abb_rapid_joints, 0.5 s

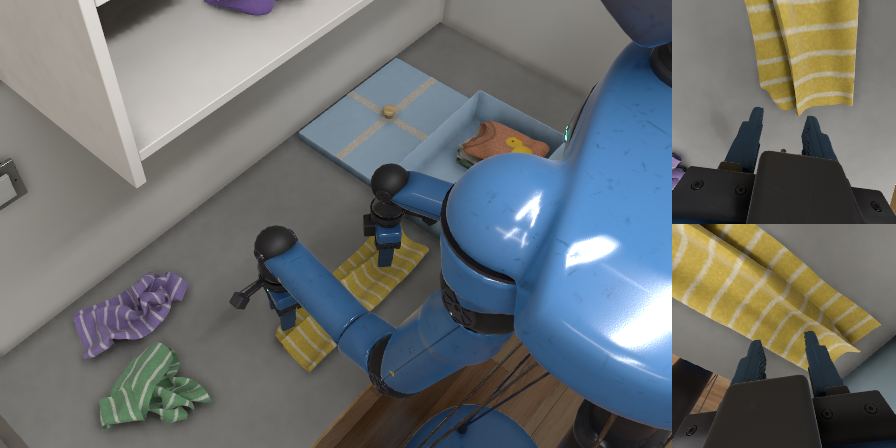R joints -16 2 88 -1 -90 -29, 433 -116 79, 1 -1 -100, 71 -70 1, 44. L joints -11 10 79 0 -90 -102, 490 139 87, 0 0 -100, -92 39 0, 44. Torso joints 836. Base. Camera -55 649 1333, 39 -48 -79, -77 -64 1
T_ROB_R: MoveAbsJ [-16.2,1.9,88.3,-0.7,-90.0,-29.2], vmax, fine, tool0;
T_ROB_R: g_MoveTo 44.0;
T_ROB_L: MoveAbsJ [-10.5,10.1,79.5,0.1,-89.9,-102.3], vmax, fine, tool0;
T_ROB_L: g_MoveTo 44.0;
Set_torso [835.9];
Set_base [0.0,0.0,0.0];

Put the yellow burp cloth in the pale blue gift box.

T_ROB_R: MoveAbsJ [-22.4,1.0,88.4,-0.5,-89.5,-4.2], vmax, fine, tool0;
T_ROB_L: MoveAbsJ [-11.2,11.5,78.0,0.1,-89.8,-111.4], vmax, fine, tool0;
Set_base [0.0,0.1,0.0];
